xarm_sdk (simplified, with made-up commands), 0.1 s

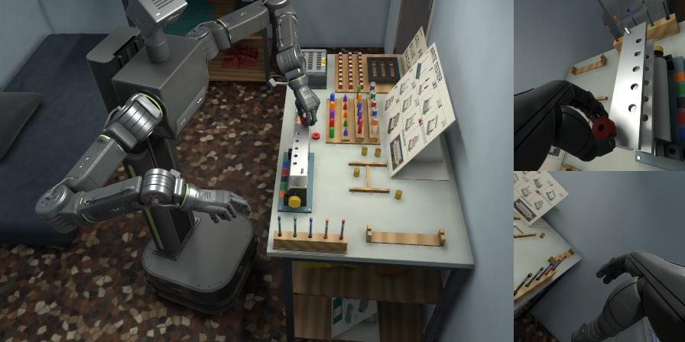R 442 -373 291, 31 14 -94, 85 40 34, 71, tips 13 -3 105, 20 81 105, 5 81 106, -8 34 56, -18 33 50. L 464 135 186, 0 1 -100, -83 56 1, 22, tips 12 -22 104, 20 -56 105, 6 -57 105, -9 -36 47, -18 -35 43. Base. Camera 831 -978 1190, -31 62 -72, 92 38 -7
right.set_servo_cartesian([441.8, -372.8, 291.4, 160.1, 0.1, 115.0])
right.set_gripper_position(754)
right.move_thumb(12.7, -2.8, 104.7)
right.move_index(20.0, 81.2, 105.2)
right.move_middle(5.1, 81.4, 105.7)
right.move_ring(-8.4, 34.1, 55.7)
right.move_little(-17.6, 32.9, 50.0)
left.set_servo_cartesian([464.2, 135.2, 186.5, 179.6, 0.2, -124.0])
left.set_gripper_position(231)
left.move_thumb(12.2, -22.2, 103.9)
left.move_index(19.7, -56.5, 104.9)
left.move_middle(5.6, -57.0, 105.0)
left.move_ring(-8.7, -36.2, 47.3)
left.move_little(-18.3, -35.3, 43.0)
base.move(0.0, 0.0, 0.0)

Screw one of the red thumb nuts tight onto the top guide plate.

right.set_servo_cartesian([441.9, -372.7, 291.4, 160.1, 0.1, 115.0])
right.set_gripper_position(758)
right.move_thumb(12.6, -2.7, 104.7)
right.move_index(20.3, 82.0, 105.7)
right.move_middle(5.2, 81.6, 105.7)
right.move_little(-17.4, 32.9, 50.1)
left.set_servo_cartesian([463.7, 135.4, 186.2, 179.5, 0.2, -124.0])
left.set_gripper_position(73)
left.move_thumb(14.2, -35.2, 99.9)
left.move_index(18.7, -50.5, 102.9)
left.move_middle(5.6, -50.0, 103.0)
left.move_ring(-8.9, -35.6, 46.8)
left.move_little(-18.0, -35.3, 43.0)
